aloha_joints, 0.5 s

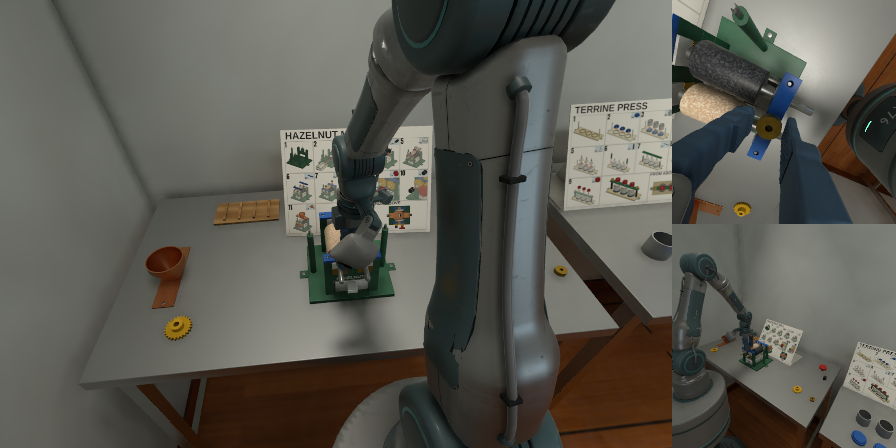R joints -10 15 128 1 37 -91, 428 71 156, 0 1 -100, -99 -17 0, 38. Torso joints 192. Base. Camera -80 147 713, 74 -6 -67, -9 -100 -2
[-0.171, 0.262, 2.230, 0.015, 0.644, -1.580, 0.42, 0.192, 0.000, 0.000, 0.000]

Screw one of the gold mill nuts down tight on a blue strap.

[-0.144, 0.285, 2.195, 0.007, 0.665, -2.567, 0.42, 0.192, 0.000, 0.000, 0.000]
